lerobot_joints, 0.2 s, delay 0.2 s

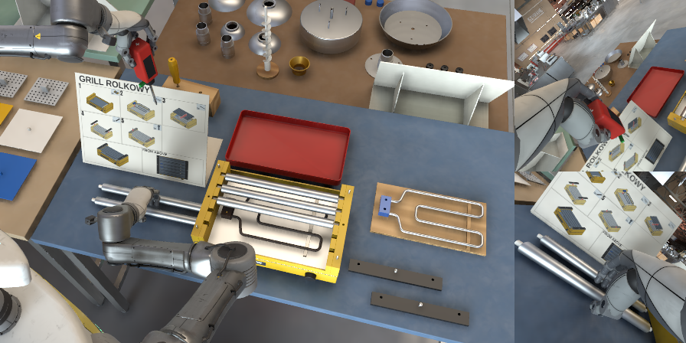R joints 62 2 -97 99 10 -84 99, 454 239 32, 14 6 -99, 90 40 15, 36, tips 14 23 134, 25 75 135, 6 75 135, -11 76 131. L joints 111 82 -91 117 84 -68 61, 643 297 466, 0 0 -100, -100 0 0, 36, tips 14 -24 134, 25 -76 135, 7 -76 135, -11 -47 60. Torso joints 757. Base. Camera 146 -482 1280, 41 36 -84, 61 -79 -4
{"right_j1.pos": 61.9, "right_j2.pos": 2.0, "right_j3.pos": -97.2, "right_j4.pos": 99.1, "right_j5.pos": 9.6, "right_j6.pos": -83.7, "right_j7.pos": 98.9, "right_grip.pos": 35, "right_thumb_x.pos": 14.1, "right_thumb_y.pos": 23.1, "right_thumb_z.pos": 134.0, "right_index_x.pos": 25.4, "right_index_y.pos": 75.3, "right_index_z.pos": 135.1, "right_middle_x.pos": 6.4, "right_middle_y.pos": 75.0, "right_middle_z.pos": 135.0, "right_ring_x.pos": -10.9, "right_ring_y.pos": 75.6, "right_ring_z.pos": 131.3, "left_j1.pos": 110.7, "left_j2.pos": 82.4, "left_j3.pos": -90.7, "left_j4.pos": 117.0, "left_j5.pos": 83.9, "left_j6.pos": -67.9, "left_j7.pos": 61.5, "left_grip.pos": 34, "left_thumb_x.pos": 14.2, "left_thumb_y.pos": -23.8, "left_thumb_z.pos": 133.9, "left_index_x.pos": 25.0, "left_index_y.pos": -75.5, "left_index_z.pos": 135.3, "left_middle_x.pos": 7.3, "left_middle_y.pos": -75.8, "left_middle_z.pos": 135.1, "left_ring_x.pos": -10.7, "left_ring_y.pos": -47.1, "left_ring_z.pos": 60.2, "t1.pos": 756.8, "forward.pos": 0.0, "left.pos": 0.0, "turn_left.pos": 0.0}

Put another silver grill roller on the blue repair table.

{"right_j1.pos": 65.2, "right_j2.pos": 8.8, "right_j3.pos": -93.3, "right_j4.pos": 109.0, "right_j5.pos": 12.4, "right_j6.pos": -86.8, "right_j7.pos": 97.1, "right_grip.pos": 30, "right_thumb_x.pos": 14.4, "right_thumb_y.pos": 26.4, "right_thumb_z.pos": 134.0, "right_index_x.pos": 24.2, "right_index_y.pos": 75.0, "right_index_z.pos": 135.1, "right_middle_x.pos": 6.4, "right_middle_y.pos": 73.9, "right_middle_z.pos": 135.0, "right_ring_x.pos": -10.9, "right_ring_y.pos": 74.6, "right_ring_z.pos": 131.3, "left_j1.pos": 110.8, "left_j2.pos": 82.3, "left_j3.pos": -90.6, "left_j4.pos": 116.9, "left_j5.pos": 84.0, "left_j6.pos": -68.0, "left_j7.pos": 61.5, "left_grip.pos": 20, "left_thumb_x.pos": 16.2, "left_thumb_y.pos": -60.8, "left_thumb_z.pos": 120.9, "left_index_x.pos": 23.0, "left_index_y.pos": -58.4, "left_index_z.pos": 130.3, "left_middle_x.pos": 6.3, "left_middle_y.pos": -56.9, "left_middle_z.pos": 127.2, "left_ring_x.pos": -11.1, "left_ring_y.pos": -46.4, "left_ring_z.pos": 60.3, "t1.pos": 756.8, "forward.pos": -0.1, "left.pos": 0.1, "turn_left.pos": 0.0}
